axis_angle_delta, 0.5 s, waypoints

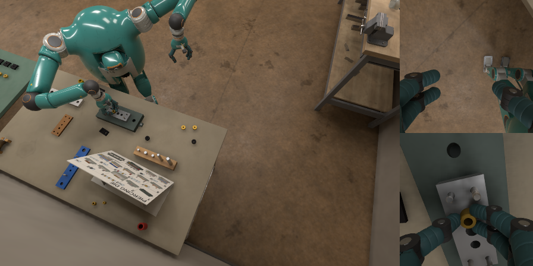R 362 -116 918, 2 4 -100, -58 81 2, 10, tips 0 -14 146, 12 12 146, -12 14 147. L 288 369 1072, 0 -1 -100, 0 -100 1, 61, tips 0 40 145, 12 -39 146, -12 -39 146. Base. Camera 1141 156 1983, -38 13 -92, 38 92 -2

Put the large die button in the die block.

right position: 0.0 0.0 0.0; gripper: 1.5; thumb: 0.0 -0.3 0.0; index: 0.0 0.3 0.0; middle: 0.0 0.3 0.0
left position: 0.0 0.0 0.0; gripper: 6.2; thumb: 0.0 0.1 0.0; index: 0.0 0.0 0.0; middle: 0.0 0.0 0.0
base: 0.0 0.0 0.0
